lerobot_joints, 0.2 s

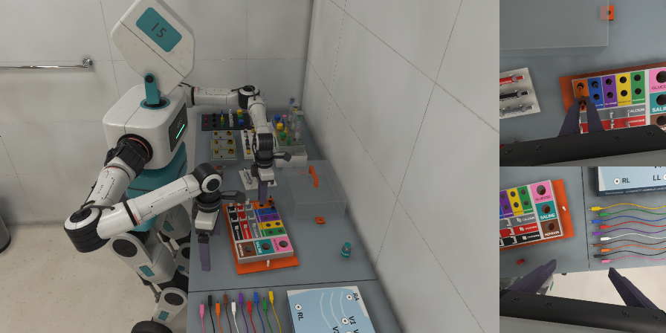R joints 130 84 -116 122 -79 100 -142, 340 -379 168, 0 0 -100, 0 -100 0, 128. L joints 92 9 -96 85 -88 85 -85, 453 -13 65, 0 1 -100, 34 -94 -1, 15. Torso joints 341. Base. Camera 534 -1110 994, -10 81 -58, 99 13 2
{"right_j1.pos": 130.4, "right_j2.pos": 83.5, "right_j3.pos": -116.2, "right_j4.pos": 122.0, "right_j5.pos": -78.9, "right_j6.pos": 99.5, "right_j7.pos": -141.6, "right_grip.pos": 100, "left_j1.pos": 91.8, "left_j2.pos": 8.9, "left_j3.pos": -96.2, "left_j4.pos": 84.5, "left_j5.pos": -87.7, "left_j6.pos": 84.6, "left_j7.pos": -84.9, "left_grip.pos": 12, "t1.pos": 341.2, "forward.pos": 0.0, "left.pos": 0.0, "turn_left.pos": 0.0}

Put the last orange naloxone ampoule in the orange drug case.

{"right_j1.pos": 130.3, "right_j2.pos": 83.5, "right_j3.pos": -116.2, "right_j4.pos": 122.0, "right_j5.pos": -78.9, "right_j6.pos": 99.5, "right_j7.pos": -141.7, "right_grip.pos": 100, "left_j1.pos": 91.1, "left_j2.pos": 8.8, "left_j3.pos": -96.6, "left_j4.pos": 84.4, "left_j5.pos": -88.2, "left_j6.pos": 84.0, "left_j7.pos": -84.9, "left_grip.pos": 9, "t1.pos": 341.2, "forward.pos": 0.0, "left.pos": 0.0, "turn_left.pos": 0.0}
